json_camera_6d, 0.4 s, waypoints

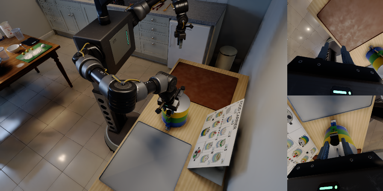R 149 90 974, 16 53 84, -88 -32 36, 40. L 281 -396 1291, 7 66 75, 13 74 -67, 40. Base. Camera 1013, -7 -66 -75
{"right": {"position": [0.149, 0.090, 0.974], "rotation": [-0.456, 0.789, -0.411, -0.876, -0.316, 0.364], "gripper": 0.040}, "left": {"position": [0.281, -0.396, 1.291], "rotation": [0.989, -0.144, 0.033, 0.129, 0.735, -0.666], "gripper": 0.040}, "base": [0.000, 0.000, 0.000]}

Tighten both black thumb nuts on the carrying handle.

{"right": {"position": [0.143, 0.046, 0.919], "rotation": [-0.337, 0.725, -0.601, -0.938, -0.208, 0.276], "gripper": 0.040}, "left": {"position": [0.277, -0.327, 1.236], "rotation": [0.886, -0.385, 0.256, 0.457, 0.644, -0.613], "gripper": 0.040}, "base": [0.000, 0.000, 0.000]}
